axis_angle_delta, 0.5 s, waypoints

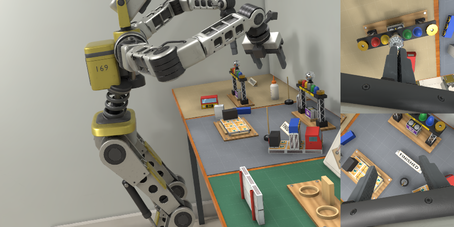R 486 -333 245, 37 44 -82, 77 -64 0, 71. L 478 148 219, 7 -3 -100, -45 -89 0, 3. Base. Camera 73 -1685 542, 5 96 -29, 99 -9 -14

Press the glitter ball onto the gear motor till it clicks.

right position: 0.0 0.0 0.0
left position: -1.8 -0.2 2.6; rotation: -0.30 -0.75 0.59 18.9; gripper: 7.0
base: 0.0 0.0 0.0
